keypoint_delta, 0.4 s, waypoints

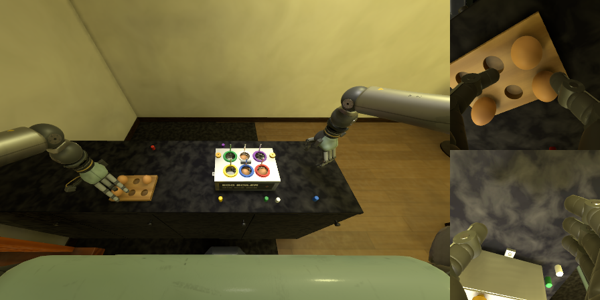R 429 582 426, 2 100 0, 42 -1 -91, 77, tips 0 -49 145, 23 47 147, 0 46 147, -23 47 146. L -520 634 298, 4 100 -3, -84 5 55, 51, tips 0 35 145, 23 -103 129, 0 -34 146, -23 -103 129. Base. Head 0 52. Camera 1611, 0 79 62, 100 0 0

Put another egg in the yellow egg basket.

R500500500498500504501500496t500499500i500500500m500501500r500500500 L499541496506500495494501503t500495500i500500500m500505500r500499500 B500500500 E500500
